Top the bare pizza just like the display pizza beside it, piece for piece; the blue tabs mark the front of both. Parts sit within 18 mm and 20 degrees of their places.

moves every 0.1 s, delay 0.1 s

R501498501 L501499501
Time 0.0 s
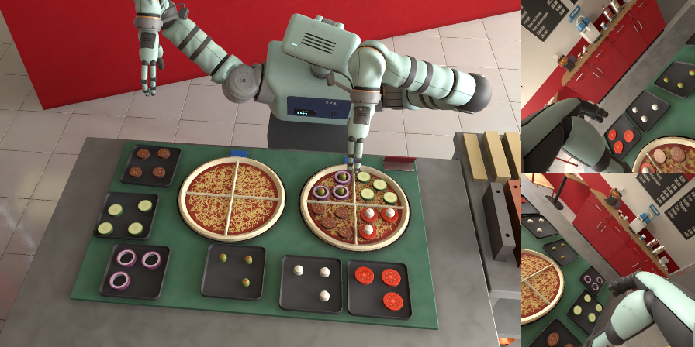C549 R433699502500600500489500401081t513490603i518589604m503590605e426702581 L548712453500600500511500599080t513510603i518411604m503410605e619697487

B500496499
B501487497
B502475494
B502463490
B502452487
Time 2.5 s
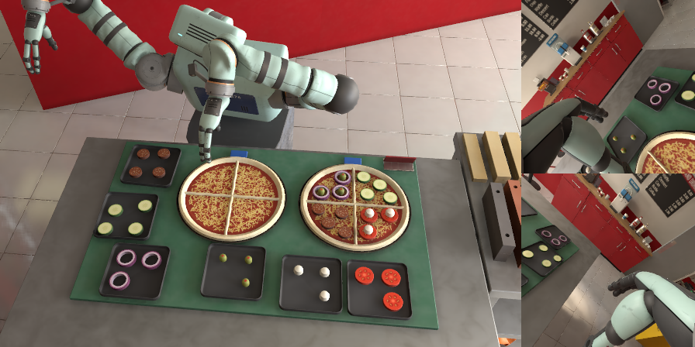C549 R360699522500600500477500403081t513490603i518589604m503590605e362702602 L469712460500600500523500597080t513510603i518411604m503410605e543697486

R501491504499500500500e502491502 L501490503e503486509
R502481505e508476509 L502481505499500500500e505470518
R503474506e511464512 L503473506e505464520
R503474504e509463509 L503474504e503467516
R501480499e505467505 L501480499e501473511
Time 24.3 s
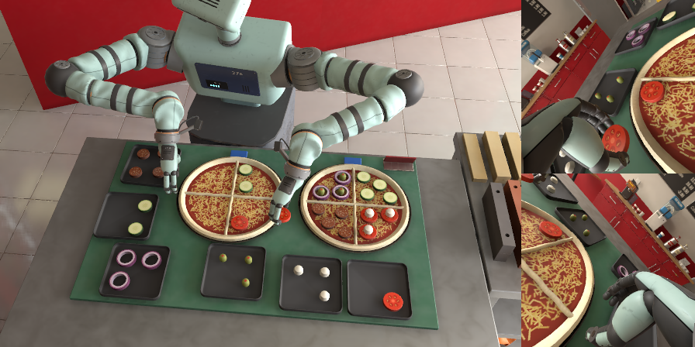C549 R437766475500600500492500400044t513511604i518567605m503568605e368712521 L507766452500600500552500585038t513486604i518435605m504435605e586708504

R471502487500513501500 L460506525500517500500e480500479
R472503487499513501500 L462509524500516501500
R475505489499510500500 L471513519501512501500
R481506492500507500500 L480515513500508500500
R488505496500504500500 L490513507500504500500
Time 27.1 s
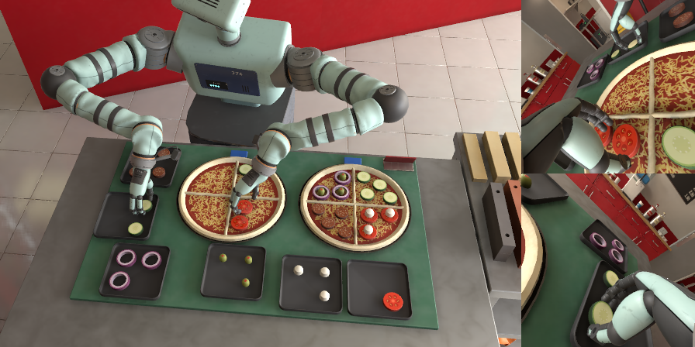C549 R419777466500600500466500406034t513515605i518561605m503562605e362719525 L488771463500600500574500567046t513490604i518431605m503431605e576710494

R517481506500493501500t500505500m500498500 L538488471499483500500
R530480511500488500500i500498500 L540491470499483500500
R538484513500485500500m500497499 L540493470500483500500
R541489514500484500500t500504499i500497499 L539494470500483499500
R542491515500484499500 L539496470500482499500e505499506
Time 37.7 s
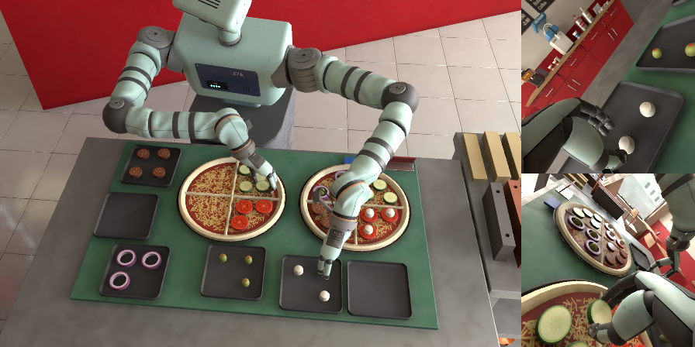C549 R499771478499600501582501443033t513516604i518562605m503561605e407728502 L536771415499600500534500594032t513483604i518439605m503438605e582712499

R502508503
R499504502
R499500501
hold
hold
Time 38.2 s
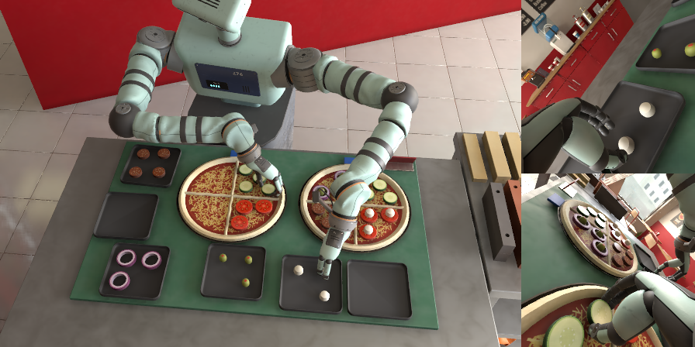C549 R502776479500600500582500443033t513516604i518562605m503561605e409731502 L536771415500600500534500594032t513483604i518439605m503438605e582712499

hold
hold
hold
L498498502
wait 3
Rt500502500i500499500m500500501 L499506501
R499500501t500501500i500499500m500500501 L498513501t500497500i500502500m500503500
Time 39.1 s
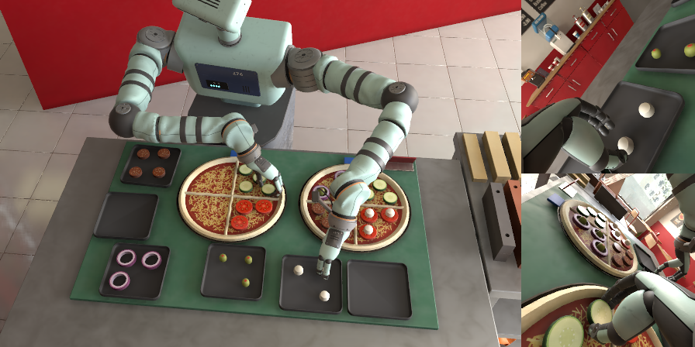C549 R502776479500600500582500443033t513516604i518562605m503561605e409732502 L536771415500600500534500594032t513483604i518439605m503438605e582712499

Rt500499500i500501500m500501500 L498513502i500501500m500501500
Rt500498500i500502500m500502500 L499510502t500496500i500502500m500501500
R500497501t500498500i500503500m500504500 L499506501t500496500i500504500m500505500
R499493501t500497500i500503500m500505500 Lt500496500i500507500
R492487503t500498500i500503500 Lt500496500i500504500m500505500
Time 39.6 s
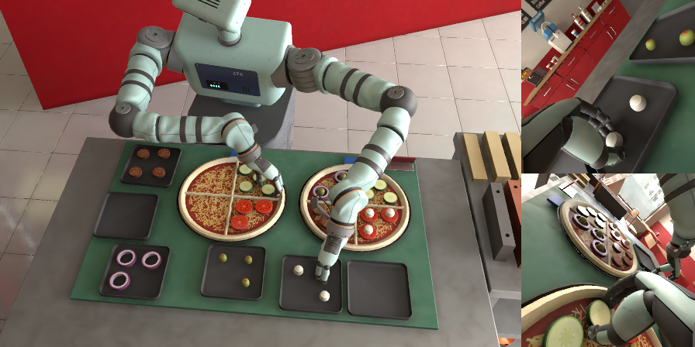C549 R502775479500600500582500443037t512514605i518564605m504563605e409731502 L535777415500600500534500594023t513478604i518442605m503443605e582714498

R483482505m500503500 L500496502t500496500i500505500m500506500
R469482507 L499492502t500499500i500501500m500501500
R456485509 L497487503t500497499i500501499m500501499
R449488511 L488481509m500500499
R446491511 L478477516t500494499i500503500m500503499
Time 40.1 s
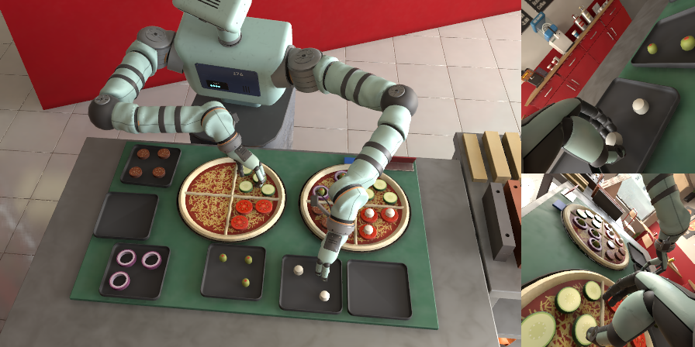C549 R487768482500600499582499443042t512512605i518567605m504567605e396727504 L535774416500600500534500594019t513477605i518445605m503445606e582713498

R446493511 L469479522t500495499
R446495512 L462485527
R446496512 L459490529
R446497511 L459492529e488491492
R446498511 L459495529e485492489
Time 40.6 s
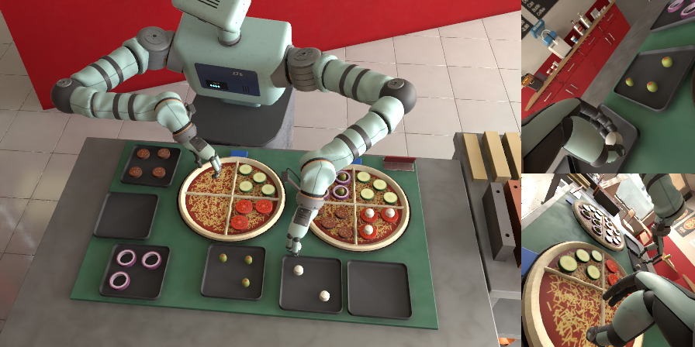C549 R457765488501600499582499443042t512512605i518567605m504567605e369725518 L516766428500600500534500594018t513476605i518446606m503446606e581709498

R446499511 L459497529
R446500511 L459499529
R446501511 L459501529
R447503511 L460504528
R447504510 L463507526
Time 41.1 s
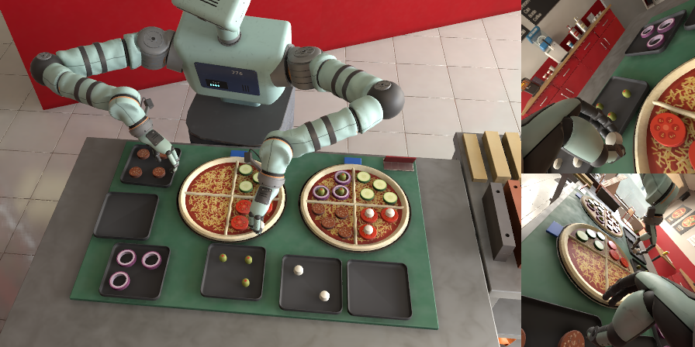C549 R428766493501600499582499443042t512512605i518567605m504567605e349723544 L493766444500600500534500594018t513476605i518446606m503446606e572706492

R452505509 L472510521
R461506508 L482512514
R475507506 L492512507
R487506503 L498508502500500500500
R496503501500501501500 L501504501
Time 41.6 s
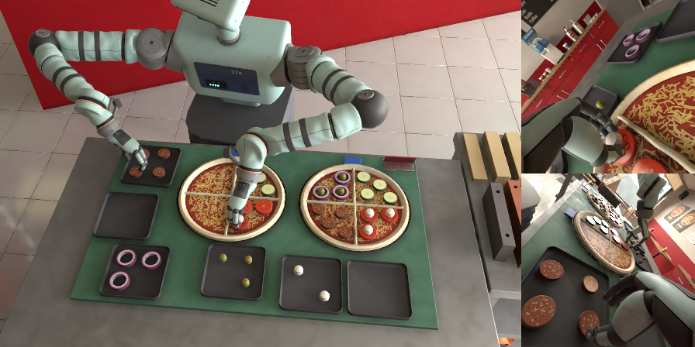C549 R407770497500600499582499443042t512512605i518567605m504567605e342719566 L482772452500600500534500594018t513476605i518446606m503446606e562707485

R499501501
hold
R501498501
R501498501
hold
L502498500
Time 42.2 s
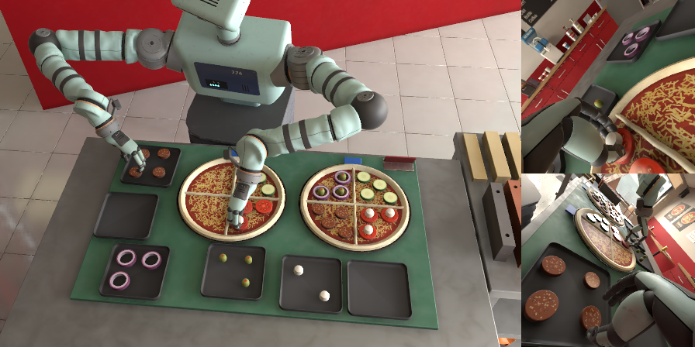C549 R407770497500600500582500442042t512512605i518567605m504567605e342719567 L482773452500600500534500594018t513476605i518446606m503446606e562708485

hold
L502499501
L501499501
hold
hold
R501507500 L501499501t500498500i500502500m500501500
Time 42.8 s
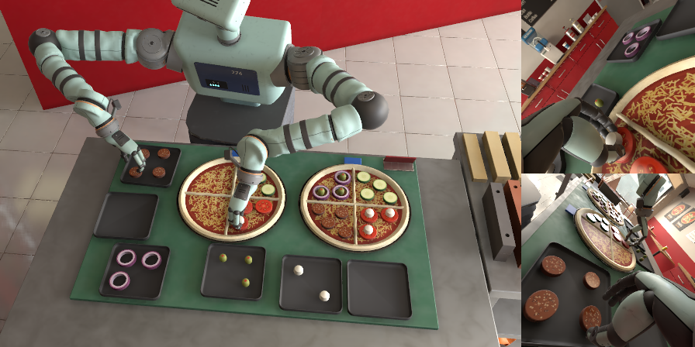C549 R407771497500600500582500442042t512512605i518567605m504567605e342719567 L482773451500600500534500594018t513476605i518446606m503446606e562708485

R501514499t500502500i500498500m500498500 Lt499500500i500501500m500501500
R501514500t501505500i500497500m500499500 Lt500501500i500499500m500499500
R501511501t500503500i500498500m500498500 Lt500501500i500498500m500498500
R501506501500500500500t500505500i500495500m500495500 L500496501t500502500i500497500m500497500
Rt500504500i500495500 L500493501t500503500i500497500m500497500
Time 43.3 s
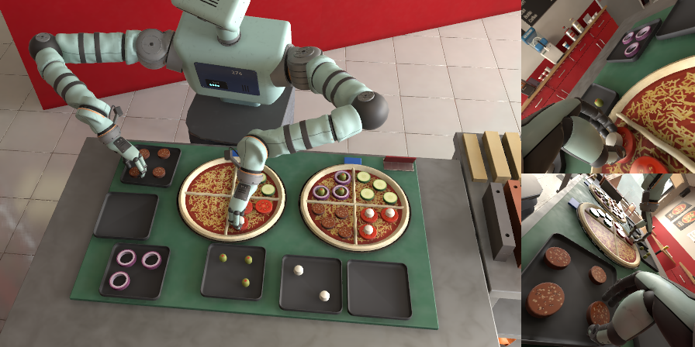C549 R407777497500600500582500442037t513515605i518564606m504565605e342722565 L482774451500600500534500594021t513478605i518445606m503444606e562708485

R501494501t500504500i500494500m500495500 L500487500t500502500i500497500e497492501
R503487500t500499500i500499500m500495500e500495498 L498483499t500500499
R511480495500502500500t500503499i500498499m499500500 L487484494500503500500t500505499i500494499m500494499
R522476488500504500500t500505499i500498499m500501500 L474487488500507500500t500511500i499489499m500489499
R532480481500506500500i500497499 L464492482500510500500t500513500i499487499m500487499
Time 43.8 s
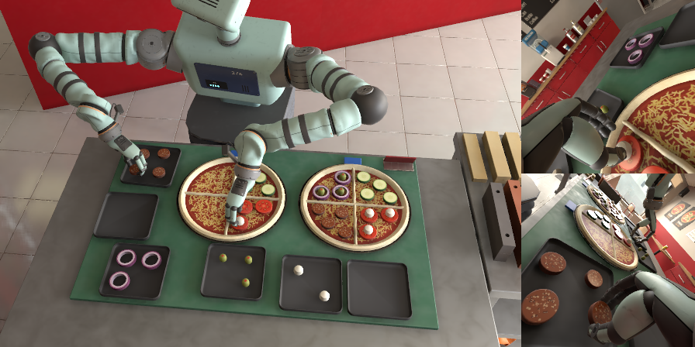C549 R409773496500600500581500441031t513516605i518560605m503560605e342720564 L480767450500600500536500593028t512481604i518440606m503440606e560704485

R539485476500507500500m500499500 L459494479500512500500i500491500m500491500
R542490475500507500500 L457496478500513501500
R544494476499506500500 L456497478499513501500
R544498476499506500500 L456498479499513501500
R544501476499507499500 L456499479499513501500
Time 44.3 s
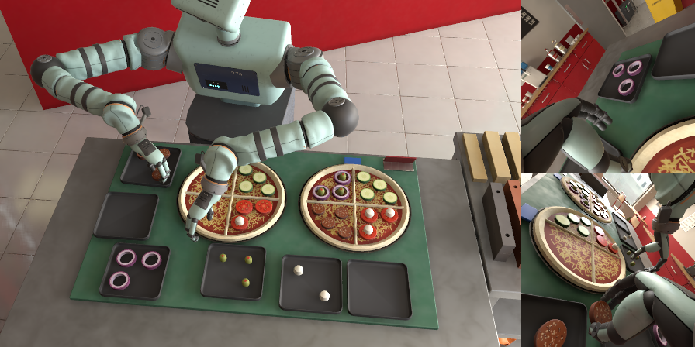C549 R429766483499600501573501432030t512517604i518560605m503561606e351724539 L457765438501600501555499583053t512493604i518428605m503428605e541708478

R542506476499507499500 L456502478499513501500
R539510478499506500500 L457504479499513501500
R529515484499505500500 L463507482499511501500
R518517491 L470508486499508501500
R509514497 L481508492498505501500
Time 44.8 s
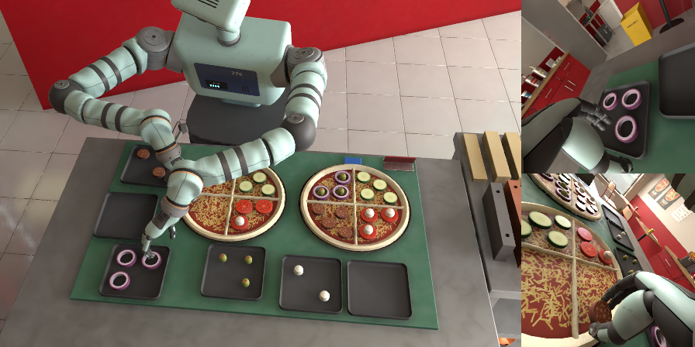C549 R450771471499600501565501424030t512517604i518560605m503561606e367728519 L434767426500600501573499568053t512493604i518428605m503427605e517719477

R503508500 L491507497
R501503501500501500500 L497504499499501500500
hold
hold
R500499501
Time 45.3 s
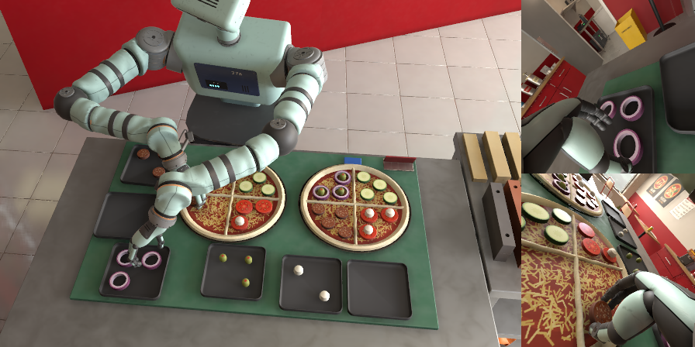C549 R452776470500600500564500423030t512517604i518560605m503561606e370731518 L428771423500600500577500564053t512493604i518428605m503427605e509723478

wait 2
L501498502
L501497503
hold
Rt502504500i499497500
hold
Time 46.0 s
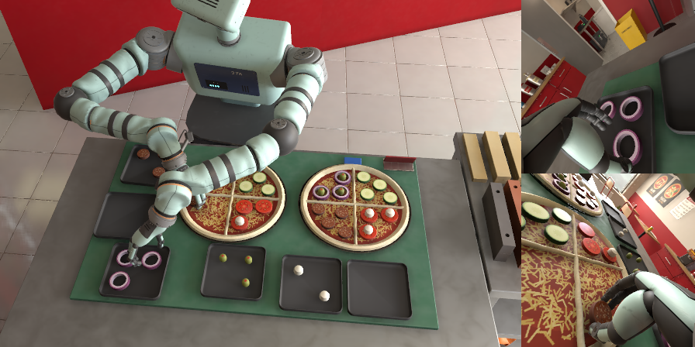C549 R452776470500600500564500423030t512517604i518560605m503561606e369731518 L428770424500600500577500564053t512493604i518428605m503427605e509723478

hold
R501499501t500502500i500498500 L502507502
R501500501t499500500i501500500m500501500 L502515502
Rt499499500i500501500 L501515502
R501498501t499498500i500502500m500502500 L501510501t500496500i500503500m500503500
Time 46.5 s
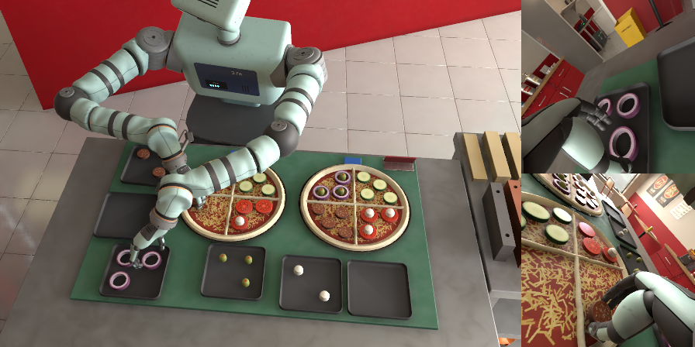C549 R452776470500600500564500423031t513517605i518561606m503561606e369731518 L429774424500600500577500564053t512493604i518428605m503427605e509725478

R501495501t500497500i500502500m500503500 L501506502t500494500i500505500m500505500
R500492502t500497500i500503500m500503500 Lt500494500i500505500m500505500
R497487505500498500500t500497500i500503500m500504500 L501496502t500495500i500505500m500505500
R493483509500495500500i500503500 L501493502t500501500i499500500m500505500
R487484516500490500500 L501487503t500498500i500501500m501500500
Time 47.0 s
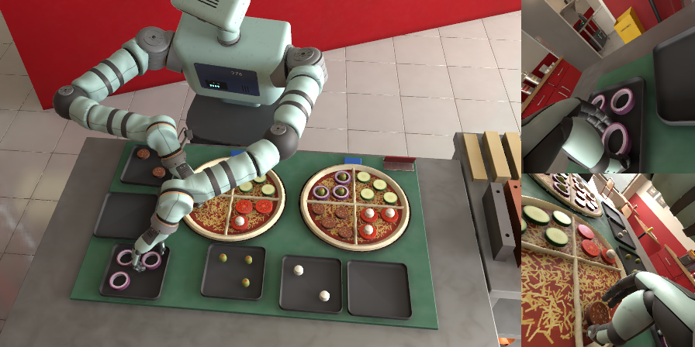C549 R451773470500600500565500424038t513514605i518564606m503565606e369730518 L428777424500600500577500564044t513489604i518432605m503432605e509727478

R482486521500485500500 L503482506t500496500i500502500m500499500e503490500
R479489524500483500500 L508480518500502500500t500495500e517484497
R478492526500483500500 L514480531500504500500m500501500
R478494526500483500500 L519484540500505500500i500503500m500502500
R478495525501483500500 L521488545501506500500
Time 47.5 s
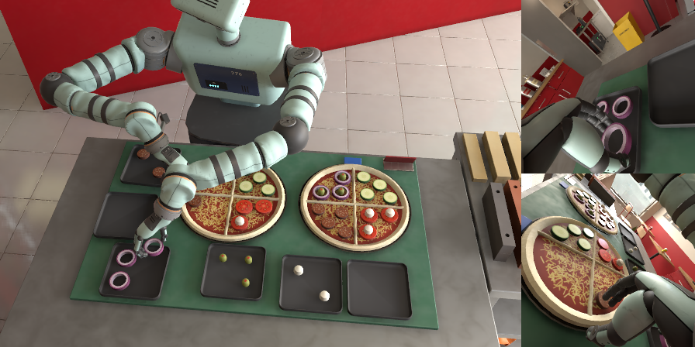C549 R441767481500600499582500443041t512513605i518566606m503567606e358727529 L431769431500600499578500562043t513488604i518433605m503432605e517719476

R477497525501483500500 L521492547501506500500
R477497526501483500500 L520494547501506500500
R477498526501483501500 L521497547501506500500e526489503
R478499525501483501500 L521499547501506500500
R478500525501483500500 L521502547501505499500
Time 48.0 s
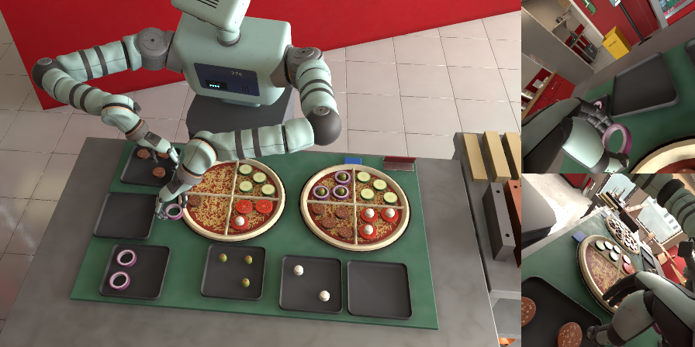C549 R429766495500600499596500472041t512513605i518566606m503567606e348726544 L442766455499600499585501553042t513488605i518433606m503433606e536712477

R478500526500483500500 L521504547501505499500
R477501526500483501500 L520507545501506499500
R477503525501483501500 L518510542501506500500
R479505524501484500500 L514514532501504500500
R481507522501486500500 L509516521
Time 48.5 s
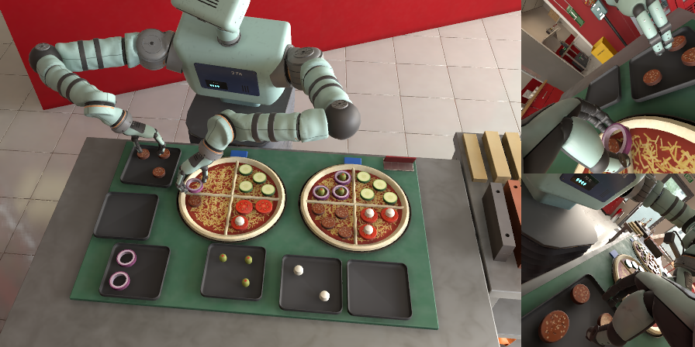C549 R416767508500600499600500503041t512513605i518566606m503567606e343724558 L452769479499600499590501544042t513488605i518433606m503433606e546710479

R486507515501491501500 L505513510
R492506509501496501500 L502509504500501500500
R498504504 L501504501500501500500
R500501502
Re501499497
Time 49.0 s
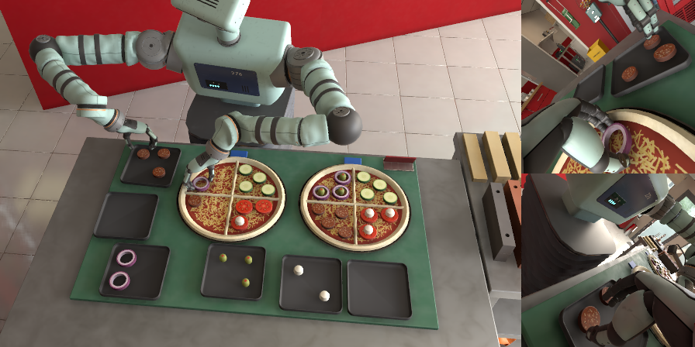C549 R409771515500600500599500517041t512513605i518566606m503567606e342723565 L455776485500600500591500542042t513488605i518433606m503433606e547714478

R501498501
hold
R501500501 Lt501497500i500501500
R501507501 L501499501t500499500m500501500
R501513500 L501500501t500501500i500499500m500499500
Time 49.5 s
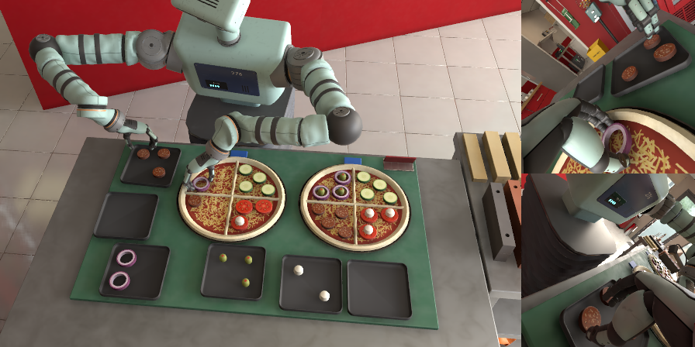C549 R409771515500600500599500517041t512513605i518566606m503567606e342722565 L455776485500600500591500542042t513488605i518433606m503433606e547714478

R501513500 Lt500502500m500498500
R501510501t500504500i500496500m500497500 L500498501t500502500i500498500m500497500
R501505501t500506500i500494500m500494500 L501495501t500503500i500497500m500497500
Rt500506500i500494500 L502493501
R501497501t500506500i500494500m500494500 L504489498
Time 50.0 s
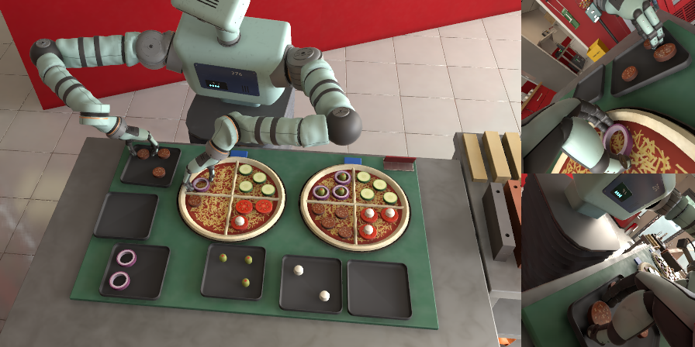C549 R410777515500600500599500517035t513515605i518563606m503564606e342725564 L455776485500600500591500542047t513490605i518431606m503430606e547714478

R501494501t500502499i500498499m500499499 L508485493500499500500t500496500i500503500m500503500
R502487499500501500500t500504499i500497499 L517484484500498500500t500495500i500504500m500505500
R505481496500503500500 L526485475500497500500t500495500i500504500m500505500
R514479486500508500500t501505499m500499500 L531487469500496500500t500496500i500505500m500506500
R523481475500514500500 L533490466500496500500t500496500i500505500
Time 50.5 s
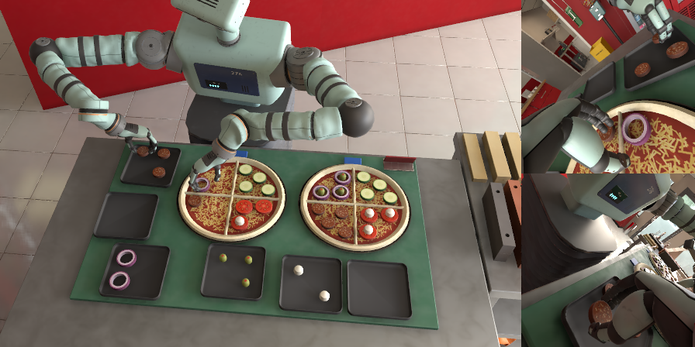C549 R410773514500600500599500515031t512517605i518560605m503561605e342724564 L461769478500600500589500545041t513488605i518433606m503434606e555710482

R528486469500517500500 L534493465500496500500i500503499m500502499
R530490467499518500500 L534495466500496500500t500496499i500502499m500502499
R530492467499519500500 L534496466500496500500t500499500i500501500m500501500
R530494467499519500500 L534496466500496499500t500498500i500502500m500501500e517500511
R530496467499518500500 L534496466499496499500t500501500i500500501m500500501e514499510
